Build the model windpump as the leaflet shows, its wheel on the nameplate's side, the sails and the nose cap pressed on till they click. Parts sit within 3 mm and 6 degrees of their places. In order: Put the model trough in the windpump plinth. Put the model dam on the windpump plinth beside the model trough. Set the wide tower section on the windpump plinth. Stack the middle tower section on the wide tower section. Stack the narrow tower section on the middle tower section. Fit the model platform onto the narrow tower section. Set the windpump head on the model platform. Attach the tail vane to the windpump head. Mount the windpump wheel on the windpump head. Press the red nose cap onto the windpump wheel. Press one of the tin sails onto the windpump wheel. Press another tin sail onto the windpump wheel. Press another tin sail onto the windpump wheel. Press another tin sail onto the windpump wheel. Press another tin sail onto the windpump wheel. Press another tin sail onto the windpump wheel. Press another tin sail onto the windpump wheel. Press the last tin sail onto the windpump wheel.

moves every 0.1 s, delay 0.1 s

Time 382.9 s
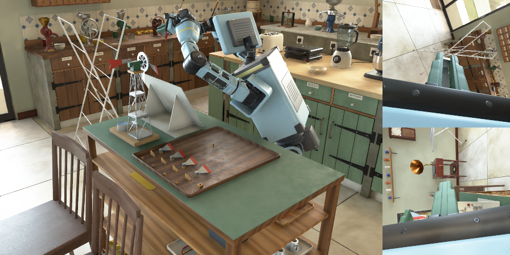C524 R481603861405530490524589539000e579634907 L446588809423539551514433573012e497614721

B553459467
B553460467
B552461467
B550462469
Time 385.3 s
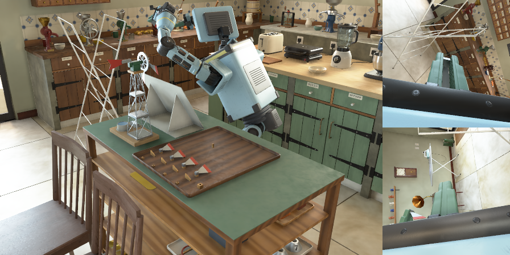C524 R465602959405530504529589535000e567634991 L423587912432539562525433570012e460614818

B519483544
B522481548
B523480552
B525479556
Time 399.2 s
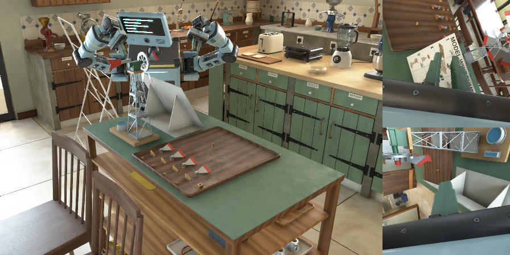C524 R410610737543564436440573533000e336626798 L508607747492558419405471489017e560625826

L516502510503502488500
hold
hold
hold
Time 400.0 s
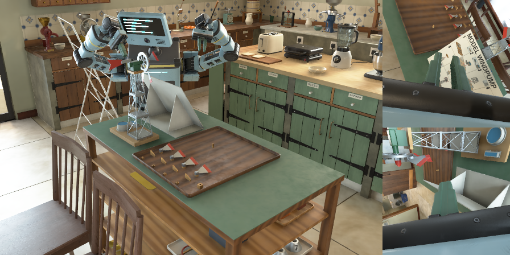C524 R410608737543564436440573533000e337625798 L512606750496561421402482490017e561624827

R500476502e505484499 L500477502e494490489
R500472502500500500500e505479501 L500473502499500500500e493485491
R500472501499500500500e504477502 L500472501e493483493
R500475500e503479502 L501475500e494482495
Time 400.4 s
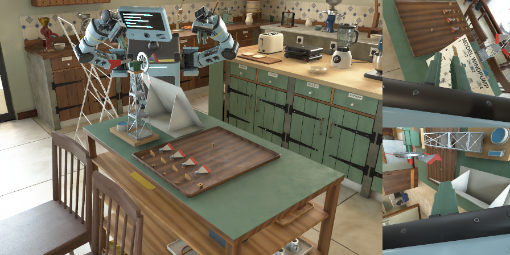C524 R410597738543563436440573533000e339616798 L512595751496560420402481491017e558619823

R500478500e502479503 L500478499e495481497
R500481499e502480503 L500480499e496483498
R500486498501500500500e501483502 L500485498501500500500e496486498
R500494497e499489501 L500494497e498492498
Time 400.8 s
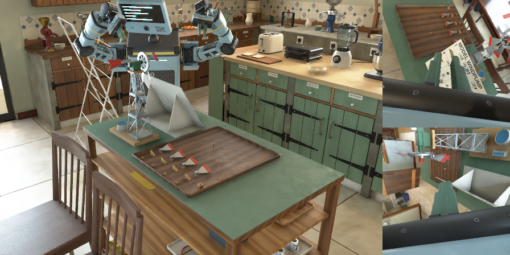C524 R410588738543564436440573533000e340608799 L512586750496560420402481491017e556611822

R500501497e499497500 L500502497e500500498
R500504498
hold
R500496502500500500500 L500496502500500500500
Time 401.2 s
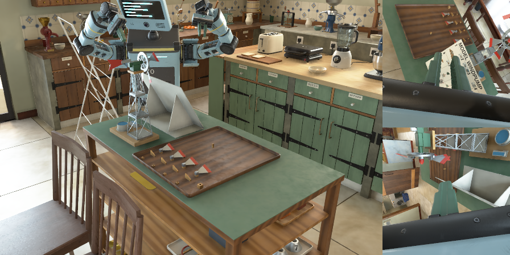C524 R410589737543564436440573533000e339608799 L512587749496561421402482491017e556612822

hold
B500501499
B499502495
B497504489
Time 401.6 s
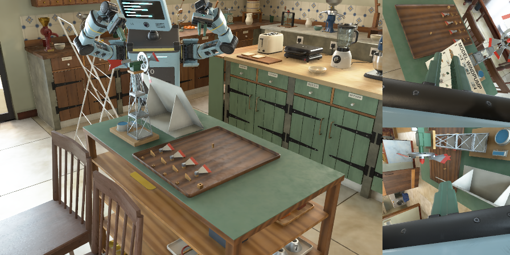C524 R410589737542564436441573534000e339607800 L511587749496561421402482491017e556611821

B495507482
B493510476
B492512471
B491515466
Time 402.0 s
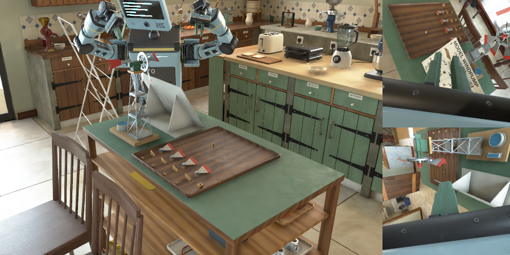C524 R404588741539564434443573537000e338607806 L506587748491561421402482497017e555611818

B490517460
B489519454
B488521449
B486523445
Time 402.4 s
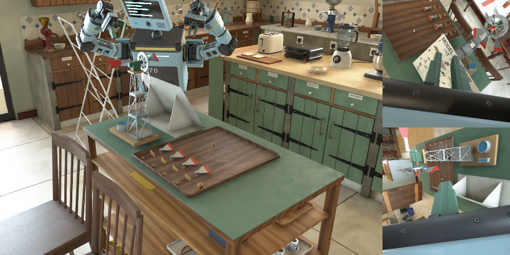C524 R392588753529564429449573545000e336607828 L494587744480561423402482511017e552611806

B485525441
B484527436
B484529432
B483531428
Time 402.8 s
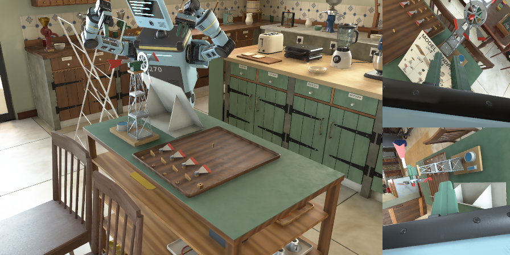C524 R379588770515564425458573554000e338607855 L477587743466561429406482529017e546611792

B482532425
B481533423
B481534420
B481535418
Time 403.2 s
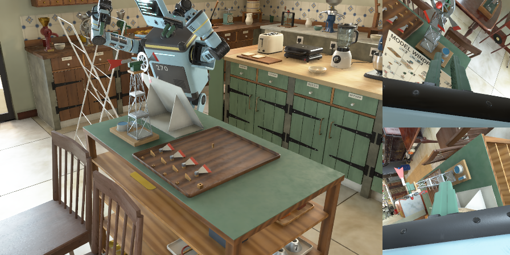C524 R367588795497564423471573562000e347607886 L457586745450561438415482550017e535611777

B480536416
B480537414
B479537413
B479537414
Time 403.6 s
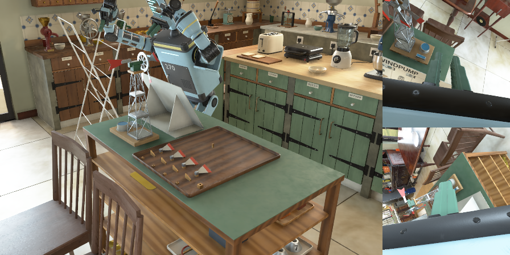C524 R361588824478564426488573567000e365607918 L436586753436561453431482570017e519611764

B480537414
B480537414
B480536414
B480536416
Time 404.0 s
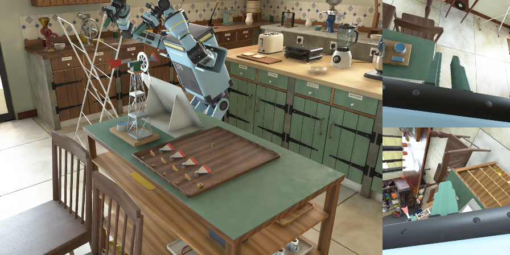C524 R363588853460564435506573568000e390607944 L417587766426561471451482585017e500611756

B481535418
B481534420
B481533421
B482532424
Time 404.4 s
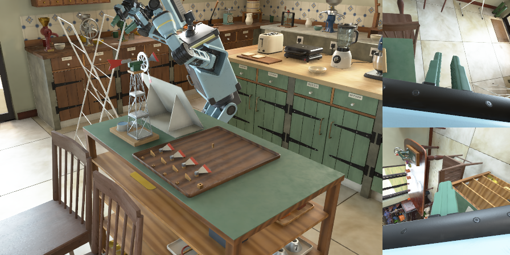C524 R372588880445564446522573565000e420607961 L402587783422561489473482594017e481611752

B483531428
B483529432
B484527435
B485526439
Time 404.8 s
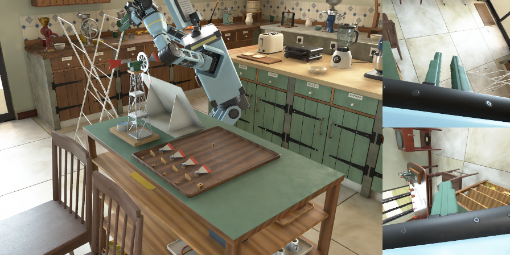C524 R384588901435564459535573559000e448607970 L394587799421561506493482598017e465611753

B486524444
B487521449
L499500500 B488519453
B490517458
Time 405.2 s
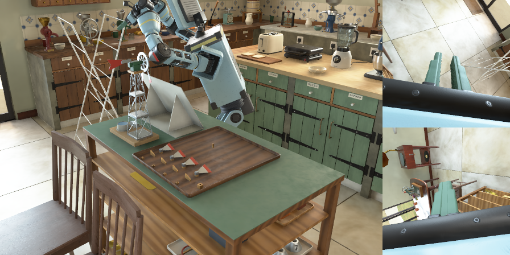C524 R396588915429564470544573552000e470607973 L390587813423561518509482598017e452611756

B491515464
B492513470
B493510476
B495508481
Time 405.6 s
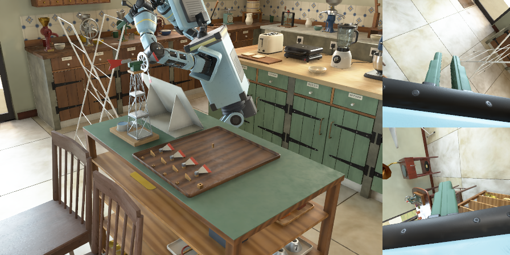C524 R404588922427564476548573548000e483607973 L388587821425561525518482597017e445611759

B497505487
B499503493
B498502499
B495505503
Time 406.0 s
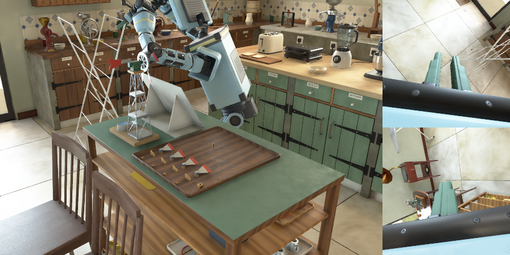C524 R406588924426564478550573547000e487607972 L388587823426561527520482596017e444611759

B489510507
B483516510
B478522513
B473526515
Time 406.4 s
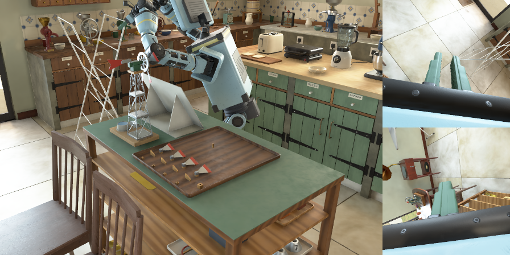C524 R409588913427564476548573548000e488607963 L393587811425561525517482597017e451611749

B469530517
B466532519
B464534521
B463535522
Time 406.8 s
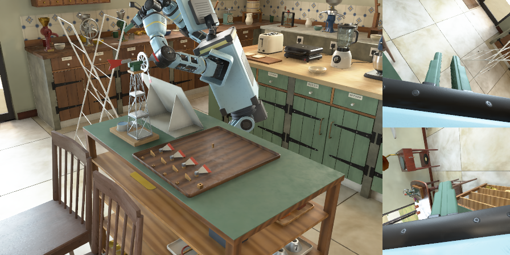C524 R416588892428564473546573551000e492607949 L405587790424561522513482597017e463611733

B463536522
B463535521
B464534520
B467531519
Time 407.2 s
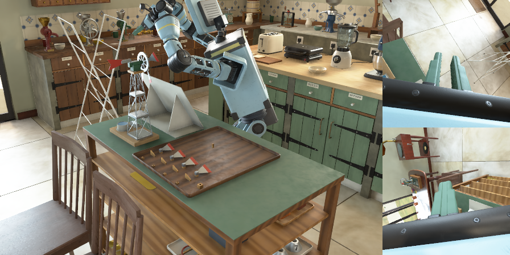C524 R427588861430564468542573554000e500607922 L424587759422561516506481598017e488611704

B471528517
B475524515
B479520512
B484515509
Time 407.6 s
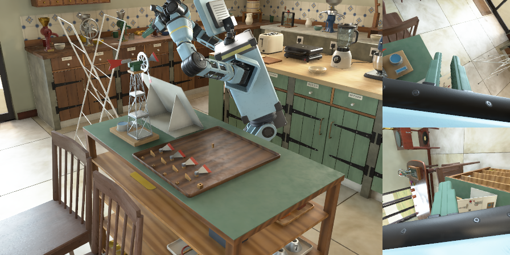C524 R436588843432564465540573556000e505607906 L437587740422561513501481598017e504611689

B490510506
hold
hold
hold
